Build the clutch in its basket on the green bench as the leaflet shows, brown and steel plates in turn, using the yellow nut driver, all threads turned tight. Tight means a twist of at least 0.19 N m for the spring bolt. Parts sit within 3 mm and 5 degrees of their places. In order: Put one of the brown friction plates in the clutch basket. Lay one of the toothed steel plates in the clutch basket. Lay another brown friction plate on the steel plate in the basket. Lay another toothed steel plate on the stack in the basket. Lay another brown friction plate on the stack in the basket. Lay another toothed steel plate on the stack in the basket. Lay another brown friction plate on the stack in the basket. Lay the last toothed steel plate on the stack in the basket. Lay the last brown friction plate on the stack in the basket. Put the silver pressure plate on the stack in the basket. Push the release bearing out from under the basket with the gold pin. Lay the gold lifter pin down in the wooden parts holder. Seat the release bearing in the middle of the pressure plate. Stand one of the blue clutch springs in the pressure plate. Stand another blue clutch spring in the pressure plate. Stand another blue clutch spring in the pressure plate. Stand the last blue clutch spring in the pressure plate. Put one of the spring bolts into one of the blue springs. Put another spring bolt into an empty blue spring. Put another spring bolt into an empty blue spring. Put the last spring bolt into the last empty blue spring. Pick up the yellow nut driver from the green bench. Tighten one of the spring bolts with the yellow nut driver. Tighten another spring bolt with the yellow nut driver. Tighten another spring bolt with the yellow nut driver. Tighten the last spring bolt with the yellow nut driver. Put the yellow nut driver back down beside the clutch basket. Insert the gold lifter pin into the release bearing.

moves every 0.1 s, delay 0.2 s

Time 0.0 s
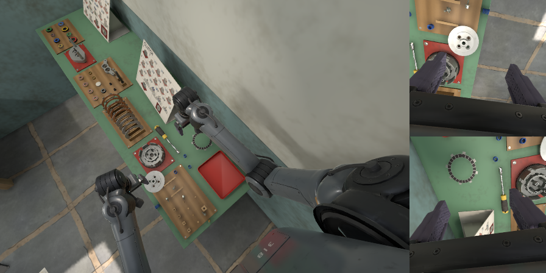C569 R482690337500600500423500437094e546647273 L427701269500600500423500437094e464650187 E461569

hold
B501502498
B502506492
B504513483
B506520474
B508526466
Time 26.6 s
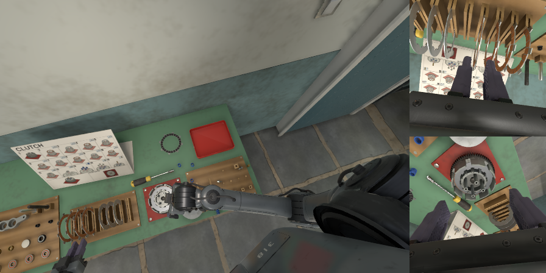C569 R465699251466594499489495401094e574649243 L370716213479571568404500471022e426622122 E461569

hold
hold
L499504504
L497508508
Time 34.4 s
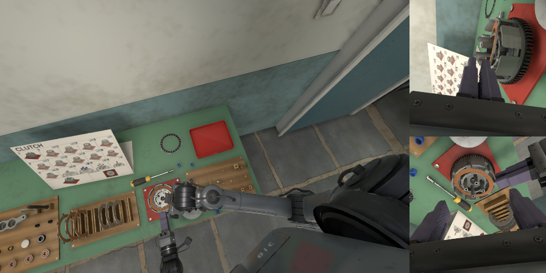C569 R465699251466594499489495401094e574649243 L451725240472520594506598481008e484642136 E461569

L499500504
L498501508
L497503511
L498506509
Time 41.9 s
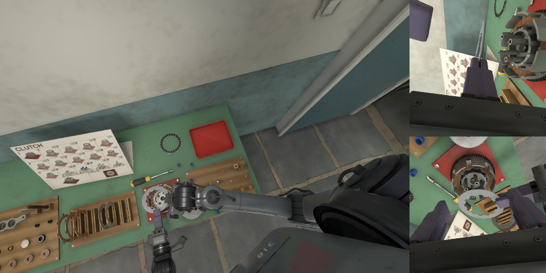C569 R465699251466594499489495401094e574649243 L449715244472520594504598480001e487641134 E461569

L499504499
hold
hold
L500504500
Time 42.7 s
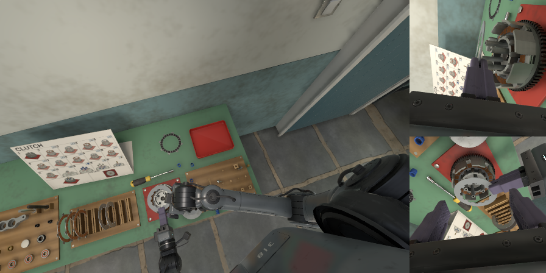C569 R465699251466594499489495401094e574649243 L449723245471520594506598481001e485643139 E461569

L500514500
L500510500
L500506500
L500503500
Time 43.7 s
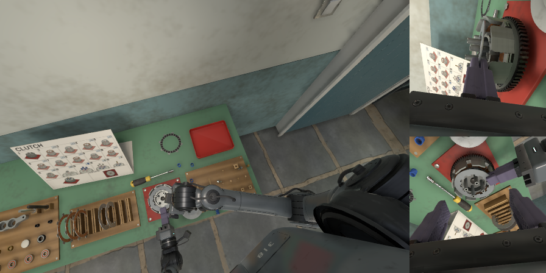C569 R465699251466594499489495401094e574649243 L449731245471521594506598480001e482645144 E461569

hold
hold
L500500500
L501499497
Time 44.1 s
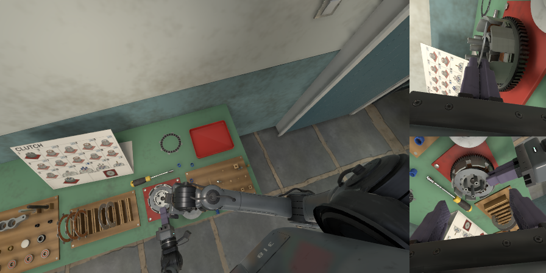C569 R465699251466594499489495401094e574649243 L449731244471520594506598481005e482645144 E461569

L502499494
L503497490
L503495487
L503489483500500501500
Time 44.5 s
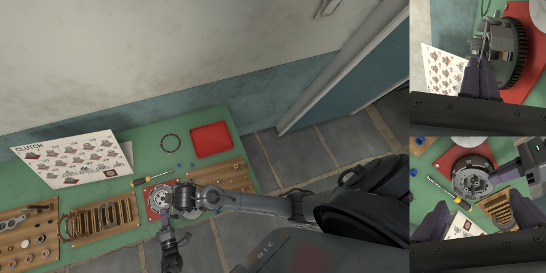C569 R465699251466594499489495401094e574649243 L450730242471520594506598481006e483644142 E461569

L500483482498500503516e505488472
L484482480491500509500
L465484479484500515500
L450486478479501520500
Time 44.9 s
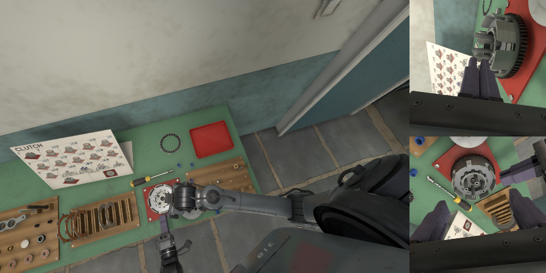C569 R465699251466594499489495401094e574649242 L448724234470524592500597474006e485640130 E461569

L444488478476503521500
L441489479475507521500
L440490480476510520500
L439491481478513519500
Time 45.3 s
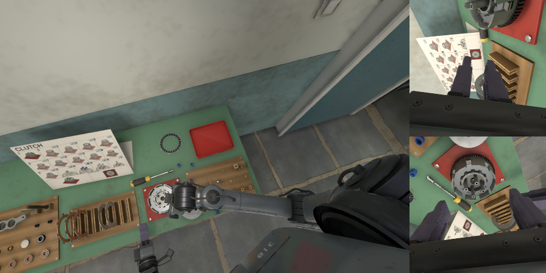C569 R465699251466594499489495401094e574649243 L425718225464545582470578445022e475634119 E461569

L440492482479516518500
L440493483480518518500
L440494484481520518500
L440496485483522517500
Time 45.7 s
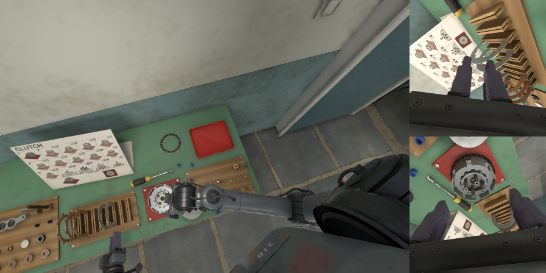C569 R465699251466594499489495401094e574649243 L398714217467560573437544436022e452628113 E461569

L440497486485524517500
L442499488487525516500
L448501491489524514500
L464505500494516509500
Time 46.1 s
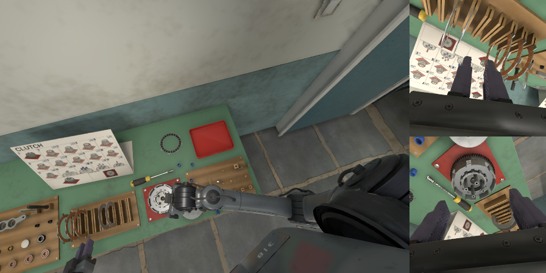C569 R465699251466594499489495401094e574649243 L372713211476569569410511457022e428619117 E461569

L482510507497507504500
L497510507
hold
L500500500
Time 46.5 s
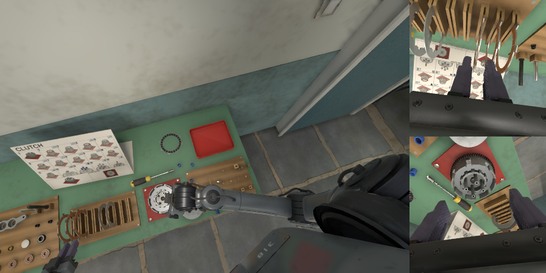C569 R465699251466594499489496401094e574649243 L362716212480571568404500471022e420619125 E461569

hold
L500501501
L498506506
L496512511
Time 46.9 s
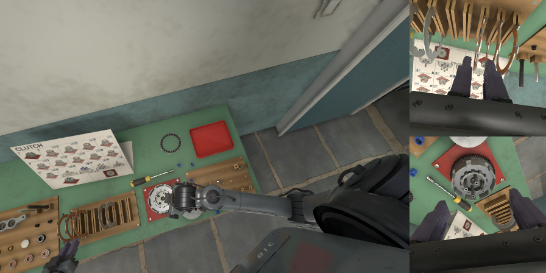C569 R465699251466594499489495401094e574649243 L362716212480571567404500471022e420620126 E461569

L495516515
L495517516
L496513513
L498508509
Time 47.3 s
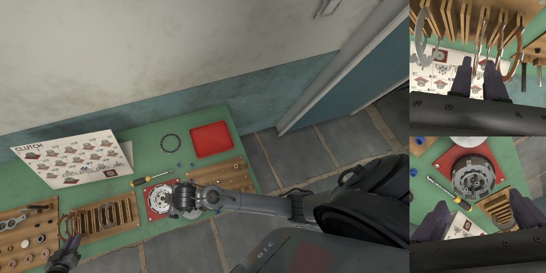C569 R465699251466594499489495401094e574649243 L360723218480571568404500471022e419625134 E461569

L499504503500500501500
hold
L500500500500500500500
L500500501500500500478
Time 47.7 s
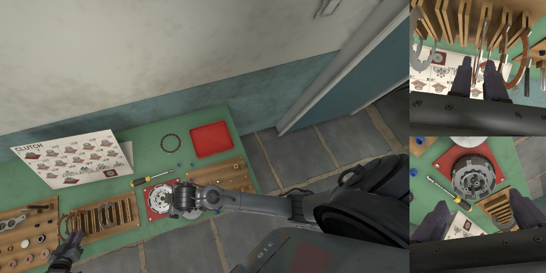C569 R465699251466594499489495401094e574649243 L359725220479571568404500471022e419626138 E461569

hold
L500500500
hold
hold
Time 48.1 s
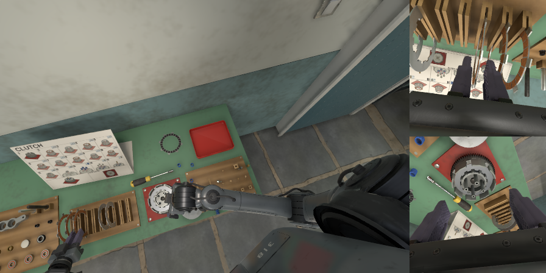C569 R465699251466594499489495401094e574649243 L359725221479571568404500471022e419626138 E461569

hold
hold
hold
L500491499
L500481499
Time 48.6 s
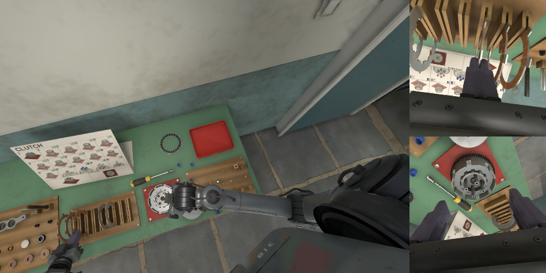C569 R465699251466594499489495401094e574649243 L359725221479571568404500471002e419626138 E461569

L500469497
L501459495e494475471
L503452489501499499500
L508450486502498499500
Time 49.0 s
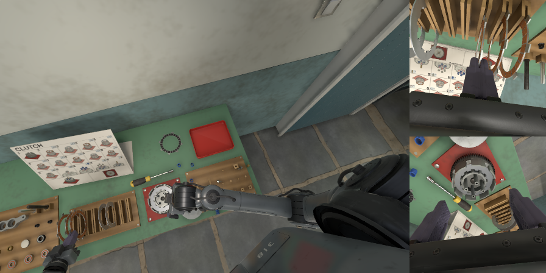C569 R465699251466594499489495401094e574649243 L359715220479571567404499471002e418619128 E461569

L519455492505494498500
L530463502509488496500
L543475513514482493500
L551486520518479491500
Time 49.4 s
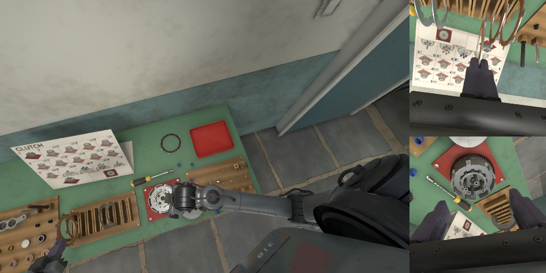C569 R465699251466594499489495401094e574649242 L365695216476568569407503464002e421608113 E461569

L555493523521479489500
L556498523522482487500
L556504522522485484500
L556508521522487483500e554527510
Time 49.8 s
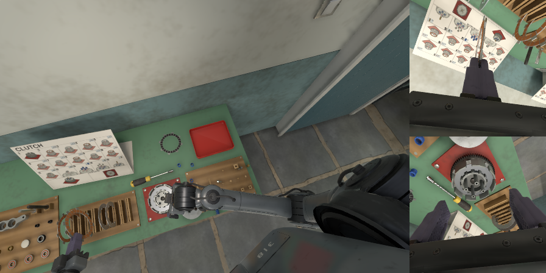C569 R465699251466594499489495401094e574649243 L387689224463553576423530443002e444620109 E461569

L557513520522490481500
L556518520522492479500
L555522519521494478500
L554525518519496477500
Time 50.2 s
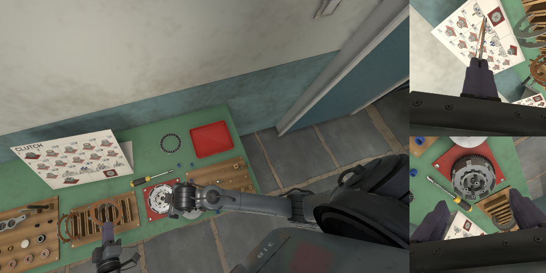C569 R465699251466594499489495401094e574649243 L412693233461537584448567447002e466631114 E461569

L553528516518497475500
L550531515516498474500
L546533513514499476500
L539533511512499479500
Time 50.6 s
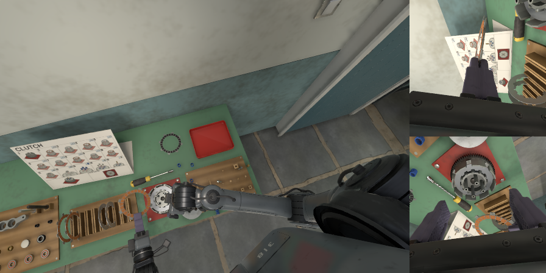C569 R465699251466594499489495401094e574649243 L436704241466525591481593468002e481637124 E461569

L524528506506500486500
L508521502
L500512500500501499500
hold
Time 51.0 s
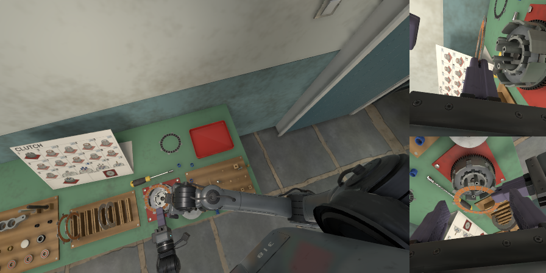C569 R465699251467594499489495401094e574649243 L450717244471520594506598481002e484641134 E461569

hold
hold
L499504500
L499509500
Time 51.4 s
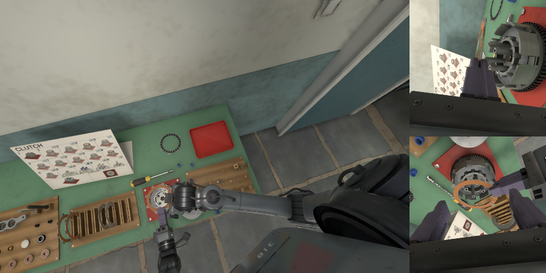C569 R465699251466594499489495401094e574649243 L450720244472520594506598481002e483642134 E461569

L499514500
L499518500
L500517500
L500514500
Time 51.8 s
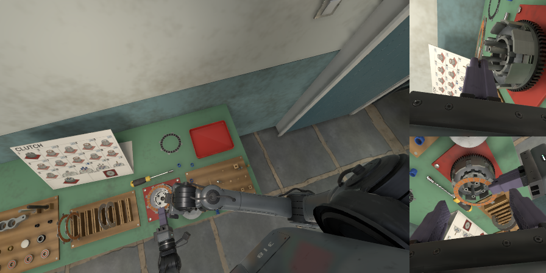C569 R465699251466594499489495401094e574649243 L449724244472520594506598481002e481644139 E461569

L500510500
L500507500
L500503500
L500501499500499500500
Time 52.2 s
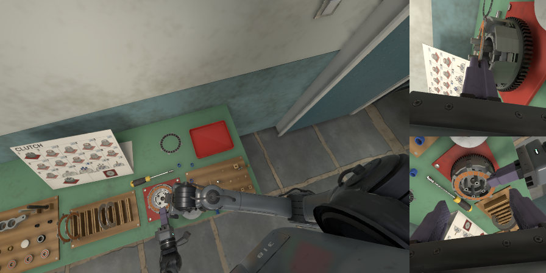C569 R465699251466594499489495401094e574649243 L449730244472520594506598481002e480645143 E461569

hold
hold
hold
hold
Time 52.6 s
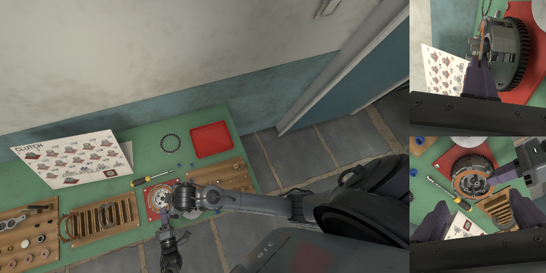C569 R465699251466594499489495401094e574649243 L449730244472520594506598481002e480645143 E461569

L500500499500500501510
L500500499500500501507
L499500500500499500500
hold
L500502498
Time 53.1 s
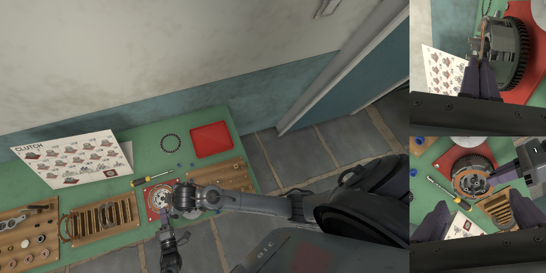C569 R465699251466594499489495401094e574649243 L449730244472519594505598482011e480645143 E461569

L501501496
L503498492
L505497487
L505493485
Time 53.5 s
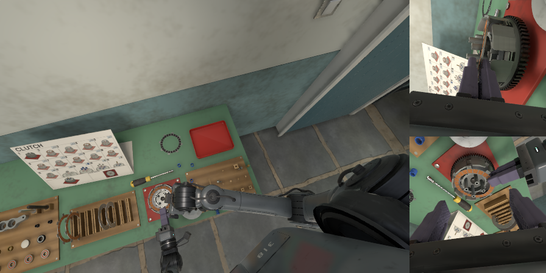C569 R465699251466594499489495401094e574649243 L450730243471520594506598481008e481645141 E461569

L504486484
L498483483496500505500
L488485481490501512500
L478487481485503518514e490486470
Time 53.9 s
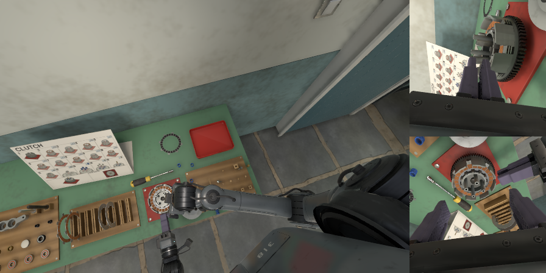C569 R465699251466594499489495401094e574649243 L451725235471521593503598478008e484641132 E461569

L470490482481505522500e482487472
L466492483479506524500e478488476
L464492485479509524500
L463493486479511522500
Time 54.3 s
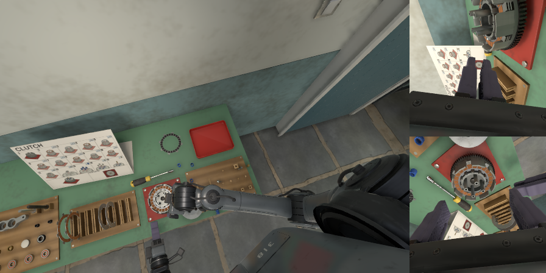C569 R465699251466594499489495401094e574649243 L439720228468536587471584454022e477635120 E461569

L460493487479513521500
L460494489480515521500
L459495490480517520500
L459496491481519519500
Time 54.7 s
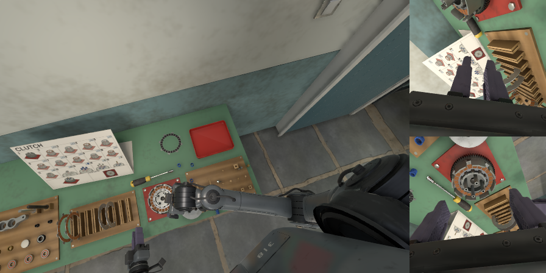C569 R465699251466594499489495401094e574649243 L422717222469552580437552442022e461629113 E461569

L457496493482521518500
L457497494483521517500
L459498496485521516500
L468502501488517512500
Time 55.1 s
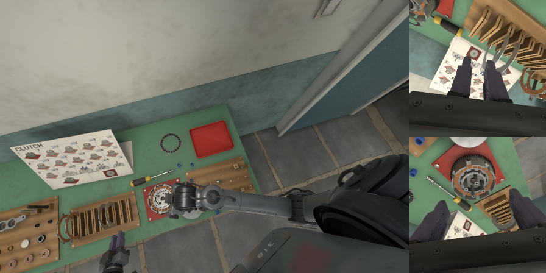C569 R465699251466594499489495401094e574649243 L403715219476566572411515456022e439622113 E461569

L480509508494509506500
L493510510498503502500
hold
L500501500
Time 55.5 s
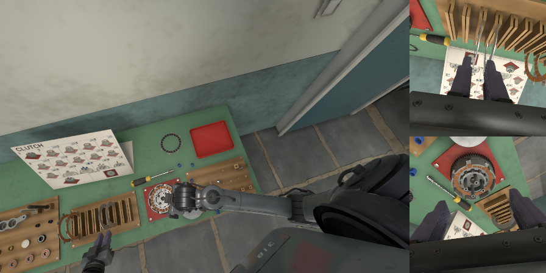C569 R465699251466594499489496401094e574649243 L393718221479571568404500471022e431622118 E461569

hold
hold
L499503505
L498507508
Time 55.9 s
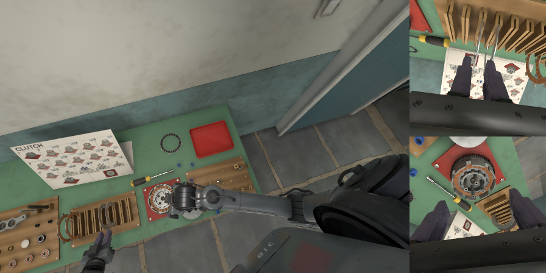C569 R465699251466594499489495401094e574649243 L393718221479571568404500471022e431622119 E461569

L497511513
L496514515
L496514514
L497512512
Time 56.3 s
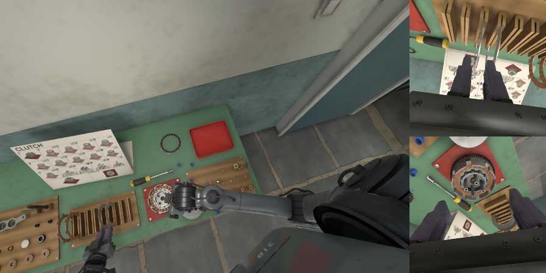C569 R465699251466594499489495401094e574649243 L392723226479571568404500471022e431627124 E461569

L498509508
L498506505
L499503502
hold
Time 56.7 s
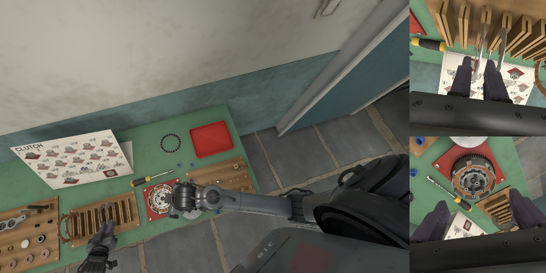C569 R465699251466594499489495401094e574649243 L391727230479571568404500471022e431631130 E461569

hold
L500500500500500500478
hold
hold
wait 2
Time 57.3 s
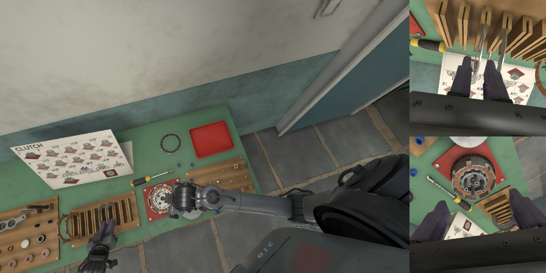C569 R465699251466594499489495401094e574649243 L391727230479571568404500471015e432631130 E461569

hold
hold
hold
L500490499
L500479499
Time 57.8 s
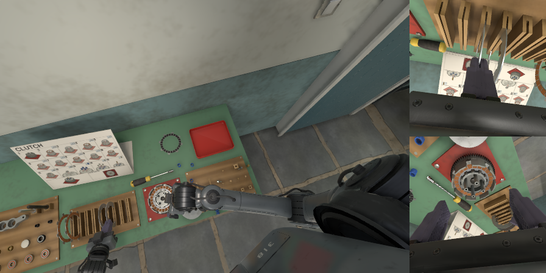C569 R465699251466594499489495401094e574649243 L391727230479571568404500471001e432631130 E461569

L504469500
L510463502
L522464506504497496500
L531471508509493491500
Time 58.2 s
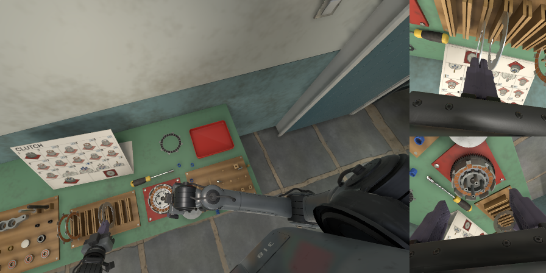C569 R465699251466594499489495401094e574649243 L393715230479571567404500471001e430625123 E461569

L535480507515489484500e519500485
L533485506520486479500e526504487
L531488505521484478500
L532491505521484477500
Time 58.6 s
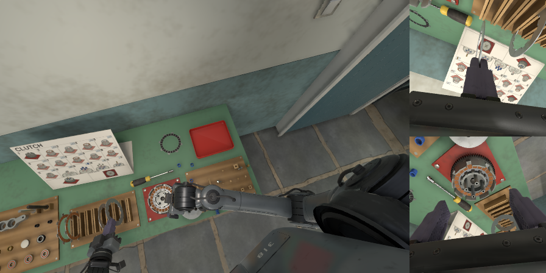C569 R465699251466594499489495401094e574649242 L407705233482560578413528459001e438624116 E461569

L534494506521485476500
L534496507521486476500
L536499508520486475500
L538504509519486474500
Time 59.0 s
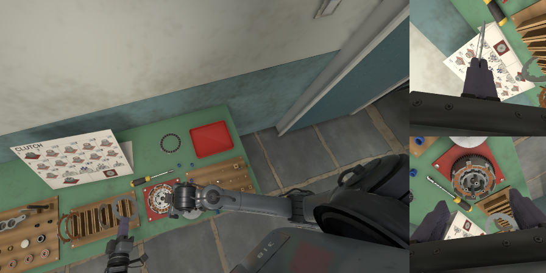C569 R465699251466594499489495401094e574649243 L421701236481540589441568457001e456630115 E461569

L540511511519487473500
L542519513517488473500
L541527515514489475500
L537533515510491479500
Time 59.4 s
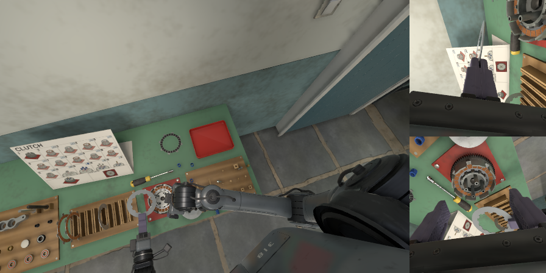C569 R465699251466594499489495401094e574649243 L439706240475524594483594472001e476636122 E461569

L523531510506495487500
L508523504
L500512500
L500504499
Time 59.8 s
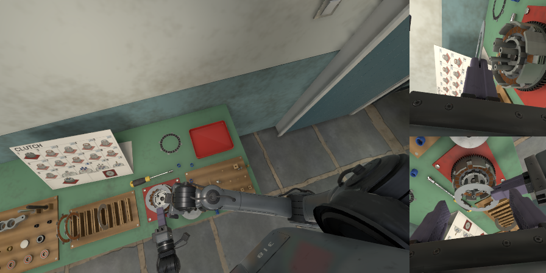C569 R465699251466594499489495401094e574649243 L449719245471519594505598481001e483641134 E461569

hold
hold
L499505500
L499510500
